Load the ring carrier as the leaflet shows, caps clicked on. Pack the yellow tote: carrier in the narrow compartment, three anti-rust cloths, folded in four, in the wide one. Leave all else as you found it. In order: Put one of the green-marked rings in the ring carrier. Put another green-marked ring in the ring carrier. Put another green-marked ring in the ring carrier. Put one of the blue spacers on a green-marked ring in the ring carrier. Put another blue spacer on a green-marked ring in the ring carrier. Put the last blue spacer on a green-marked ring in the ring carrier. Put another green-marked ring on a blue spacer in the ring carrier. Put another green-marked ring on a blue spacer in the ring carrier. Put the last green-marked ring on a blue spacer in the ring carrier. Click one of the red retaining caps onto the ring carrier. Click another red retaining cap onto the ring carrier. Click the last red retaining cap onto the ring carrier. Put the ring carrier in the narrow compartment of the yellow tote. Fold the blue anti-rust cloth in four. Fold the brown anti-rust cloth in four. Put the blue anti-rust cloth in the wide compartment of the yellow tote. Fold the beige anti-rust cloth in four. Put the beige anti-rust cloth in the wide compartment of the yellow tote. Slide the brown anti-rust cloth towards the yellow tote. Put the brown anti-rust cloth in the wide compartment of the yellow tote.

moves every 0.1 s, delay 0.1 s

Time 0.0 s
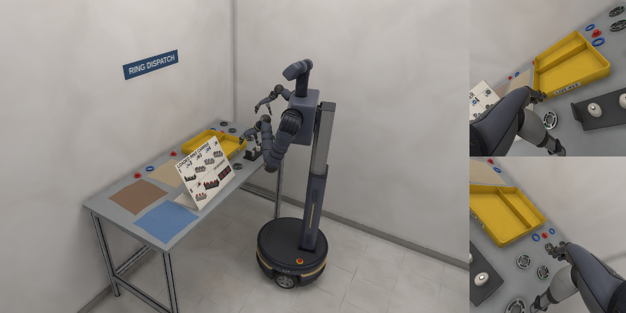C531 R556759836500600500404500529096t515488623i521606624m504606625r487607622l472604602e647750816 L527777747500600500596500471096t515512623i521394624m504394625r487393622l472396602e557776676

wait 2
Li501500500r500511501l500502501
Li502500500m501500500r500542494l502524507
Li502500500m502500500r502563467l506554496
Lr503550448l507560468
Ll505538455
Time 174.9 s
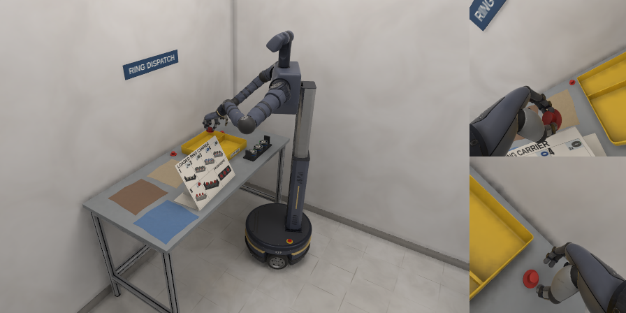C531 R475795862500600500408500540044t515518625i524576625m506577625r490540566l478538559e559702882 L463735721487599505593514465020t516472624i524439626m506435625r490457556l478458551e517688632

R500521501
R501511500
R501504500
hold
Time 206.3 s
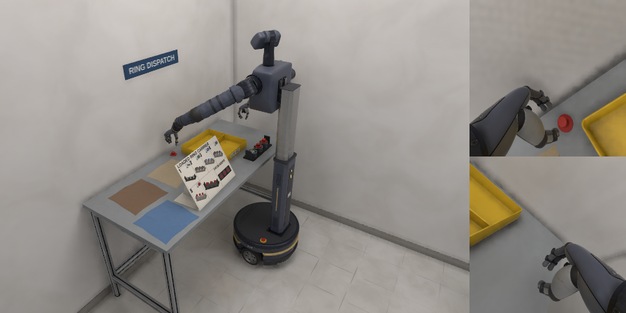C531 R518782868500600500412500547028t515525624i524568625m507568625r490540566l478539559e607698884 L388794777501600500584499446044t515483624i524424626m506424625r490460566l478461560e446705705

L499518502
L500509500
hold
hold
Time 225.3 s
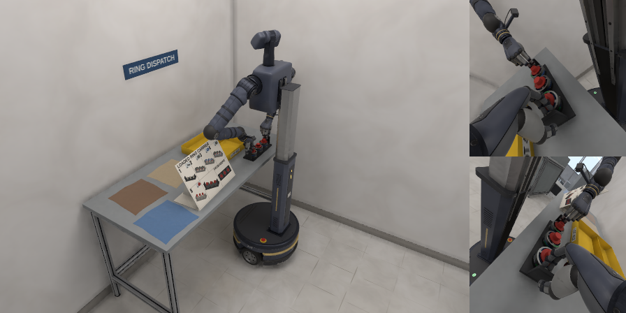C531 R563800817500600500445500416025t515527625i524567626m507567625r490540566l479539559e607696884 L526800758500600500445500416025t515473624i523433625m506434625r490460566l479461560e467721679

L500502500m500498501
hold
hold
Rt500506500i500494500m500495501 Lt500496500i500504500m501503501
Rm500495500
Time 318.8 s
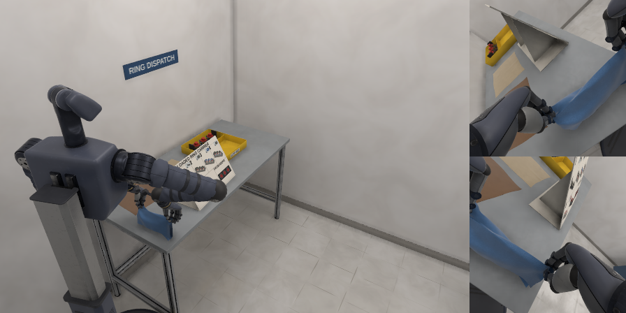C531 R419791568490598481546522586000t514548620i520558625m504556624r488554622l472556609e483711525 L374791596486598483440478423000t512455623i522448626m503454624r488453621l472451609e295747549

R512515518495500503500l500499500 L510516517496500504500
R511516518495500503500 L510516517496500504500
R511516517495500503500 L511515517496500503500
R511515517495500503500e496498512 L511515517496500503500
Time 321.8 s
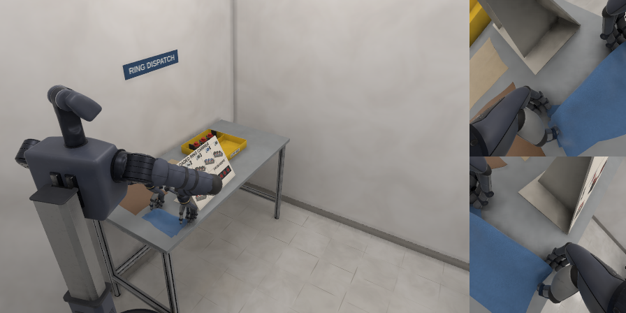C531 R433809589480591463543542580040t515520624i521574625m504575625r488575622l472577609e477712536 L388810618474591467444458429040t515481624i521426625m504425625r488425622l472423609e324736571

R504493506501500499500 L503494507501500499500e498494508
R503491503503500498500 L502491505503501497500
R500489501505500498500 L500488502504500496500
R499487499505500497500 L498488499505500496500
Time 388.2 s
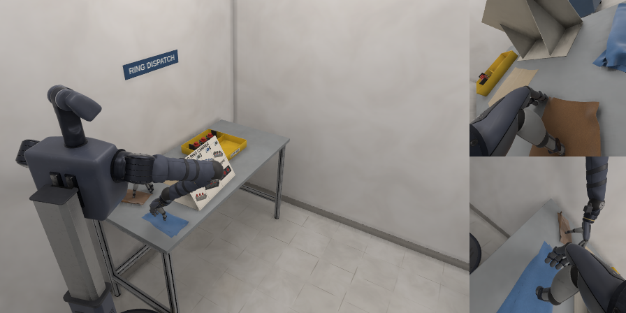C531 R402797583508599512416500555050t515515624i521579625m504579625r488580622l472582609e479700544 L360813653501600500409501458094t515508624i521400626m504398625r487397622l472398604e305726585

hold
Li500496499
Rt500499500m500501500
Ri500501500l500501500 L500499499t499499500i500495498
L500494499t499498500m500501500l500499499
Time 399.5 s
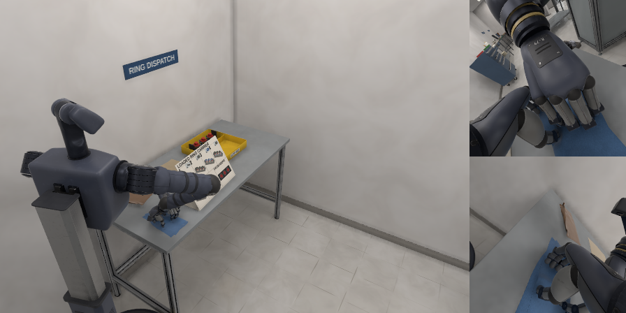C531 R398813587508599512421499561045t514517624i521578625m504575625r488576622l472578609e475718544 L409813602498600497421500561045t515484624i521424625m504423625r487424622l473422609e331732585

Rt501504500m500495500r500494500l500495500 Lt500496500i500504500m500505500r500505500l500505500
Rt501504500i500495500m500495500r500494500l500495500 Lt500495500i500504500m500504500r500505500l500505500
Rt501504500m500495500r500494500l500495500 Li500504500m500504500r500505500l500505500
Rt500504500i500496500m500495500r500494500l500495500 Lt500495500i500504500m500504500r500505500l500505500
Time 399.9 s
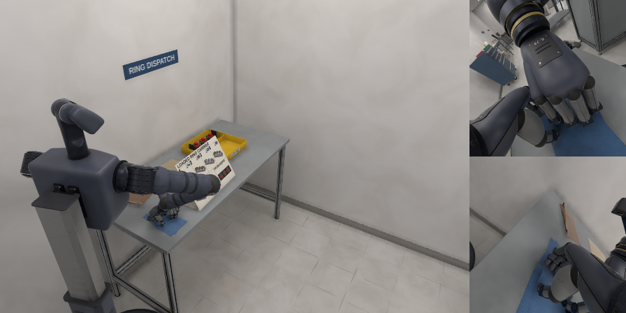C531 R398813587508599512421499561036t515521624i521574625m504569625r488568622l472572609e475718544 L409813602498600498420500561037t515481624i521429625m504429625r487430622l472428609e331732585

Rt500504500i500496500m500495500r500494500l500495500 Lt500495500i500504500m500504501r500505500l500505500
Rt500505500i500496500m500495500r500494500l500495500 L499503501t500494500i500504500m500504501r500505500l500505500
Rt501505500i501496500m500495500r500494500l500495500 Lt500494500i500504500m500504500r500505500l500505500
Rt501505500i501496500m500494500r500494500l501495500 Lt500494500i500504500m500505500r500505500l500505500
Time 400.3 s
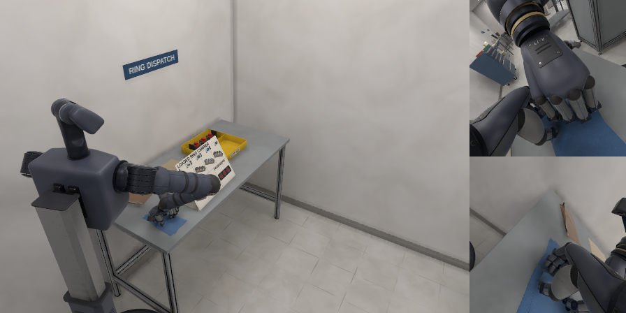C531 R398813587508599512421499561027t514525624i520571625m504563626r488561622l472565609e475718544 L409813602498600498420500561028t515477625i521434625m504434625r488437622l472435609e331732585

Rt501505500i500496500m500494500r500494500l501495500 L499504500t500494500i500504500m500505500r500506500l500505500
Rt500505500i500496501m500494500r500494500l500495500 Lt500494499i500504500m500504500r500506500l500505500
Rt500505500m500494500r500494499l500495500 Lt500493499i500504500m500504500r500506500l500505500
Rt500505500i500495500m500494500r500494499l500495500 Lt501494500i500504500m500504500r500506500l500506500
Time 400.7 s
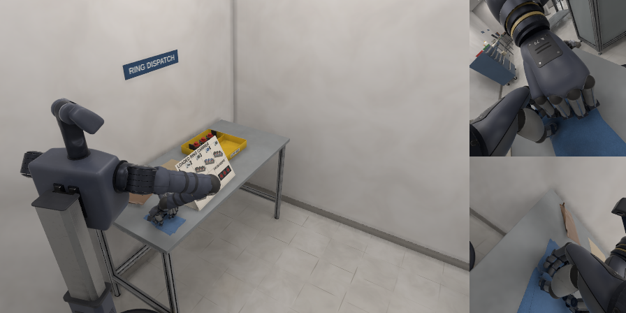C531 R398813587508599512421499561016t515530625i521567626m504555626r488553622l472559609e475718544 L408813602498600498420500561017t514471624i521439625m504440625r487444622l472441609e331732585

R502504499t500506500i500493500m500494500r500495500l500495500 Li500504500m500504500r500506500l500506500
Rt500506500i500493500m500493499l500495500 Lt500496500i500505500m500504500r500506500l501506500
Rt500507500i500494500l500495500 Lt500494500i500505500m500504501r500505499l501505500
Rt500509499i500492499m500497499l500496500 Lt500494500i500505500m500504501
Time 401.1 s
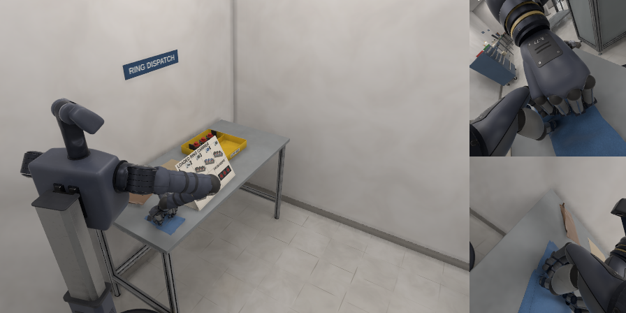C531 R398813587508599512421499561007t515533626i521561626m504550627r488547622l472552609e475718544 L409813602498600497420500561007t515467625i521444626m504445625r487451622l472448610e331732585

R502505499t500504499i500492499 Lt500493500i500506500m500505500
Ri500493499 L499504501t500497499i500507499m500505500
Ri500493499 Li500507498m500506500
Lt502483495i500508497m500504498
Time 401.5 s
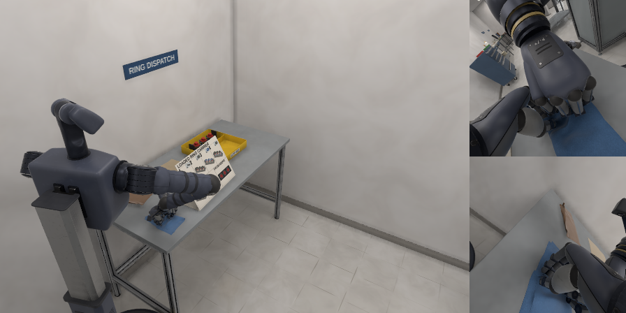C531 R398813587508599512421499561004t514533626i521555626m504550626r488547622l472549609e475718545 L409813602498600497420500561003t514466626i521448626m504450626r487453621l473451609e331732585

R502504499t502518495i500493497m501495497 L498504502t503469489i499514494m501506496
Rt504531488i499488494m501491495 Lt505458480i498519490m501508494
Rt505540480i499483491m501488494
Rt505537481
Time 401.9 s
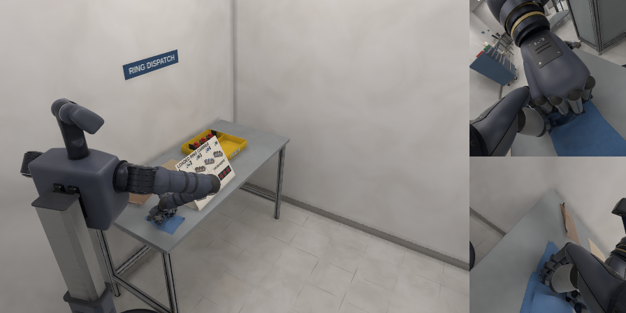C531 R398813587508599512421499561000t515538625i521551625m504549625r488548622l472549609e475718545 L409813602498600497420500561000t515463625i522448626m504450625r487453621l473451609e331732585

R501505499
R501505498i500483492m498489494 L499504501i498521490
Lt505463481
hold
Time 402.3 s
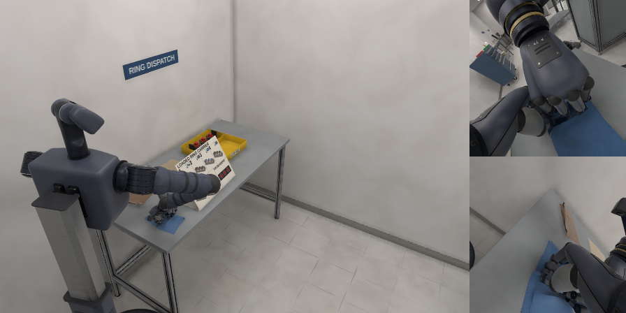C531 R398813587508599512421499561000t516538625i520551625m507549626r488547622l472549609e475718545 L409813602498600497420500561000t515462625i521448626m504450625r487453621l473451609e331732585

hold
hold
hold
hold
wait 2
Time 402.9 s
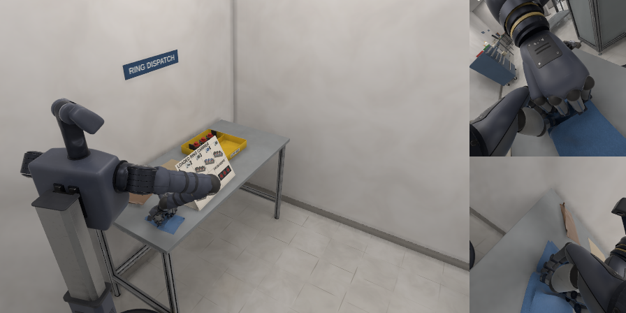C531 R398813587508599512421499561000t516539625i521550625m507549626r488547622l472549609e475718545 L409813602498600497420500561000t515462625i521448626m504450625r487453621l473451609e331732585

hold
hold
hold
hold
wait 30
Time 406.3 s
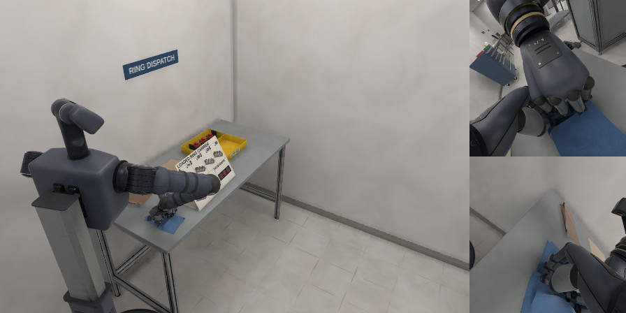C531 R398813587508599512421499561000t516539625i521550625m507549626r488547622l472549609e475718545 L409813602498600497420500561000t515462625i521448626m504450625r487453621l473451609e331732585

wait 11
R501501499 L499500501
R501497499 L499497501
R501493499 L499492501
R500489499 L499488501
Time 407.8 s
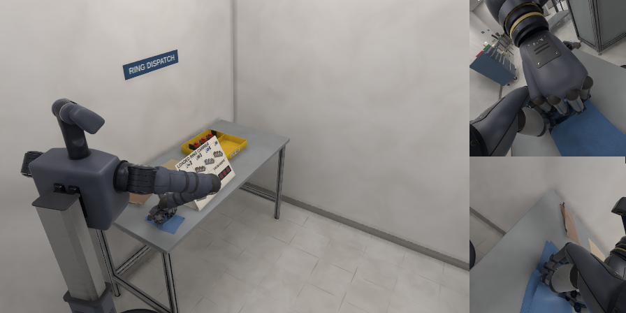C531 R398812587508599511421500561000t516539625i521551625m507549626r488548622l472549609e475718545 L408812602498600497420500561000t515462625i521447626m504450625r487453621l473451609e330732585

R499487499 L500486500
R499487499 L500486500
R500487499 L500486500
R500487499 L500487500
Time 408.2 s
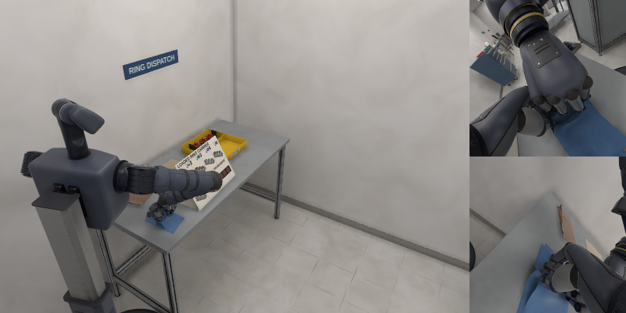C531 R398806587508599511421500561000t516539625i521550625m507549626r488548622l472549609e477714545 L408806602498600497420500561000t515462625i521447626m504450625r487453621l473451609e327731588

R500487500 L500486500
R499486500 L500485500
R499483498 L499482500
R499480498 L499480499
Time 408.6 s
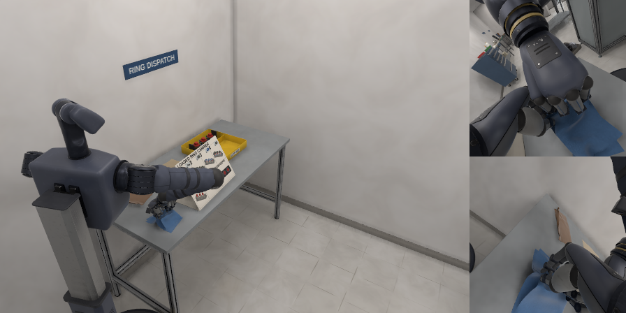C531 R398800587508599511421500561000t515539625i521550625m507549626r488548622l472549609e479711545 L408800602498600497420500561000t515462625i521448626m504450625r487453621l473451609e324730590

R499478498 L499477498
R499477498e505484504 L498476498e491490510
R499477498e504483504 L499476499
R498476498 L499476499
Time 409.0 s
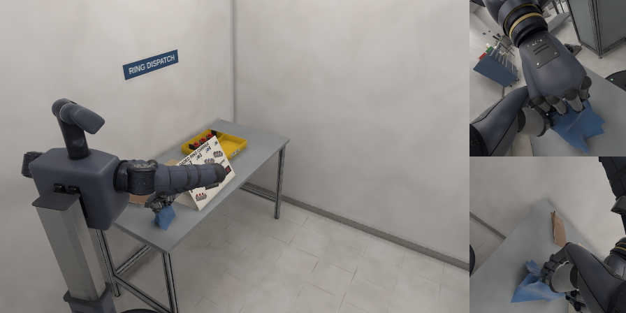C531 R398790586508599511421500561000t515539625i521550625m507549626r488548622l472549609e481705546 L408790601498600498420500561000t515462625i521447626m504450625r487453621l473451609e320726593

R498477498 L499477498
R499479498 L499478498
R499482498 L499481499
R499485499 L499484499
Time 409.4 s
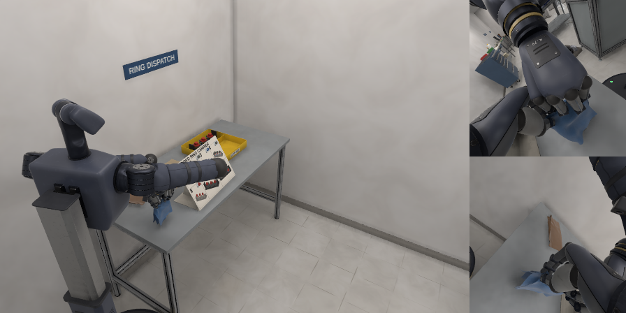C531 R397781585508599511421500561000t515539625i521550625m507549626r488548622l472549609e483698546 L407781600498600497420500561000t515462625i521448626m504450625r487453621l473451609e317723596

R499489499 L499489499
R500493499 L500492500
R500496500
L500498500
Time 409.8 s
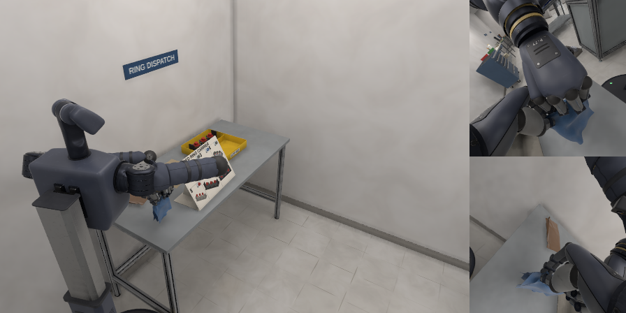C531 R397776585508599511421500561000t515539625i521550625m507549626r488548622l472549609e483695546 L407777600498600497420500561000t515462625i521448626m504450625r487453621l473451609e316721597

hold
hold
hold
hold
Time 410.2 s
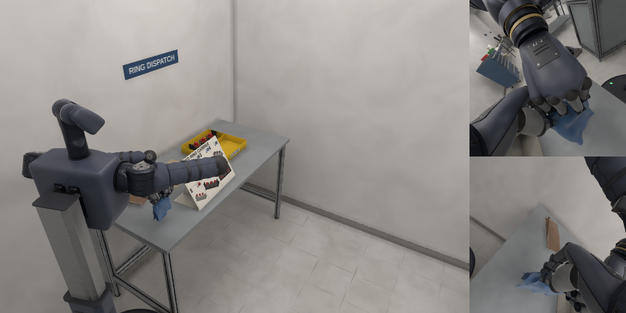C531 R397776585508599511421500561000t515539625i521550625m507549626r488548622l472549609e484695546 L407776600498600497420500561000t515462625i521448626m504450625r487453621l473451609e316721597

hold
hold
hold
R498498500500499500500 L497498501500499500500
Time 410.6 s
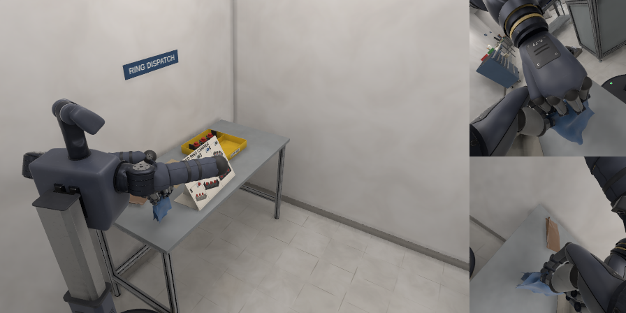C531 R397776585508599511421500561000t515539625i521550625m507549626r488548622l472549609e484695546 L407776600498600497420500561000t515462625i521448626m504450625r487453621l473451609e316721597

R495495501500498500500 L494495503500498500500
R493491503500496500500 L491491505500496500500
R491489504500495500500 L489488505500495500500
R489487505500494500500e494482513 L485486507500494500500
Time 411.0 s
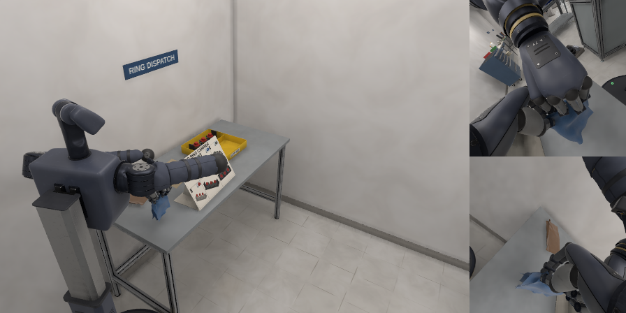C531 R395773586508599512418500557000t515539625i521550625m507549626r488548622l472549609e483693548 L404774602498600497418500557000t515462625i521448626m504450625r487453621l473451609e313720598

R487484505500493500500 L483484507500493500500
R486482506500492500500 L481482509500492500500e476490505
R485481507500491500500 L480481509500491500500e475489505
R485480507500491500500 L480481509500491500500e475489503
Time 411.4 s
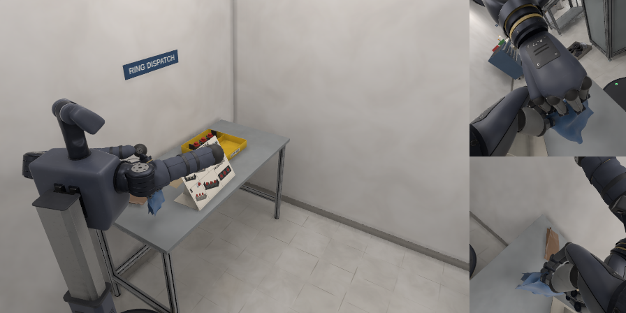C531 R390767589507599513412500548000t515539625i521550625m507549626r488548622l472549609e479685554 L397767605498600497412500548000t515462625i521448626m504450625r487453621l473451609e303717600

R485480507500492500500 L480481509499492500500
R486481507500492500500 L481482508499492500500
R487484506500493500500 L483484508500492500500
R489486505500494500500 L486486507500494500500
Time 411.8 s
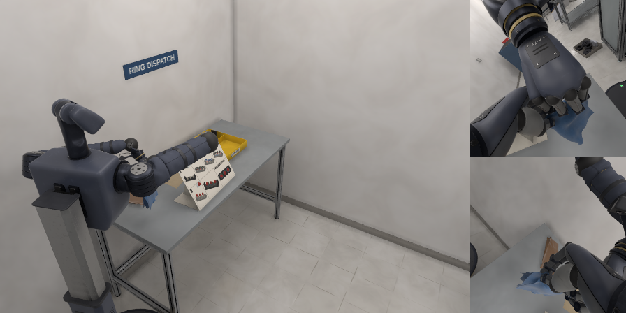C531 R383758592505599513407500537000t515539625i521550625m507549626r488548622l472549609e473674560 L389759608499600497407500536000t515462625i521448626m504450625r487453621l473451609e293713601

R492488504500495500500 L488488505500495501500
R495491502499496500500 L492491504500496501500
R496495501499497500500 L495494503
R498497501 L497497501500499500500
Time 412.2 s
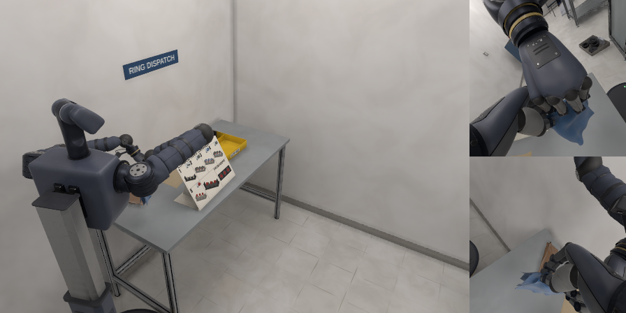C531 R380754593504599513405500530000t515539625i521550625m507549626r488548622l472549609e468666563 L384754611499600497404500529000t515462625i521447626m504450625r487453621l473451609e287710600

hold
R500500500
hold
hold
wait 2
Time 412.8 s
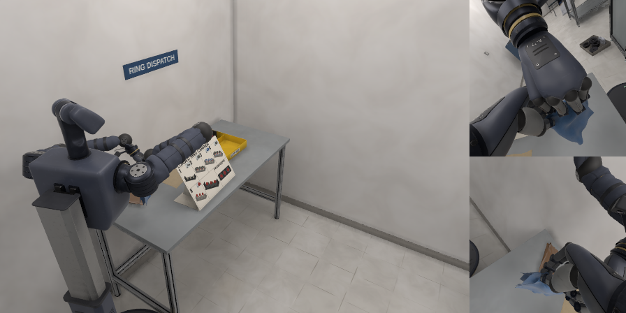C531 R379754593504599513404500529000t515539625i521550625m507549626r488548622l472549609e467664564 L383754611499600497404500529000t515462625i521447626m504450625r487453621l473451609e286710600

B500500497
B500500490
B500500482
R501500499 B500500476
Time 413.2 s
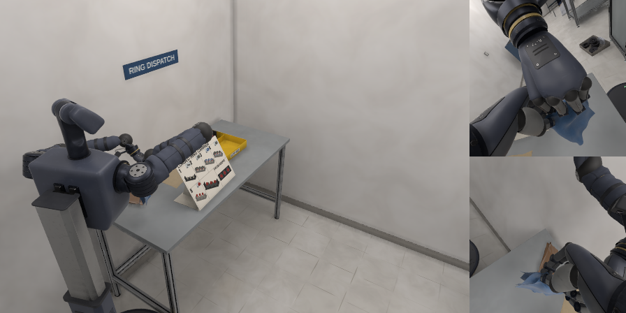C531 R380754593504599513405500530000t515539625i521550625m507549626r488548622l472549609e468664562 L384754611499600497405500530000t515462625i521447626m504450625r487453621l473451609e287710601

R502500499 B500500469
L501500500 B500500463
L501500500 B500500456
B500500451
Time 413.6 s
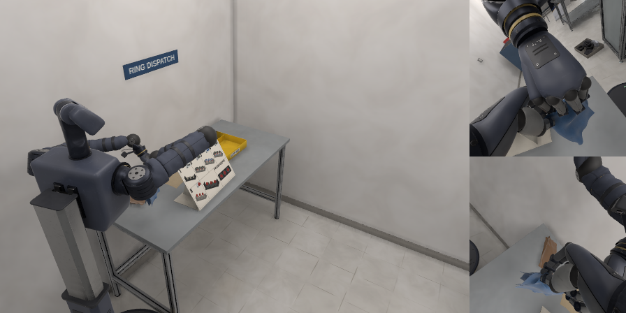C531 R389754591505599513408500539000t515539625i521550625m507549626r488548622l472549609e473664552 L395754608499600497408500538000t515462625i521447626m504450625r487453621l473451609e297710607

B500500445
L501499499 B500500440
B500500435
B500500430
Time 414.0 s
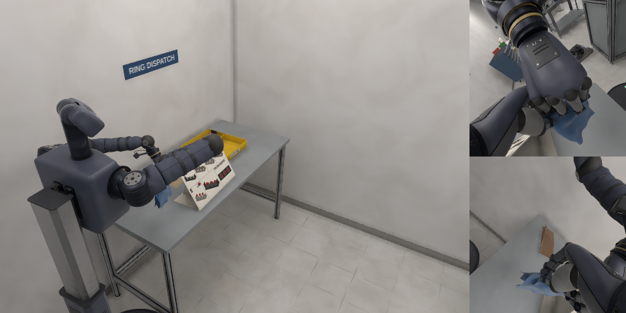C531 R404754584507599512415500553000t515539625i521550625m507549626r488548622l472549609e481664533 L412754600498600497415500553000t515462625i521448626m504450625r487453621l473451609e316710615

B500500426
R500500499 B500500423
B500500421
B500500418
